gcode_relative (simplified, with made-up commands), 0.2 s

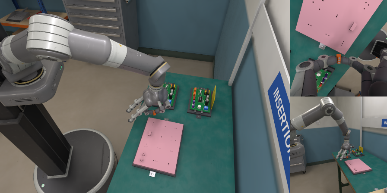R 599 -86 61, -6 -1 -100, -99 -12 6, 7, tips 0 -17 157, 30 122 159, 0 13 160, -30 123 158. Camera 539 -675 811, 2 69 -73, 100 -8 -4

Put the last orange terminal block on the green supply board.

G91 G1 X6.7 Y20.7 Z0.1 A0.0 B0.1 C16.1 S0.0
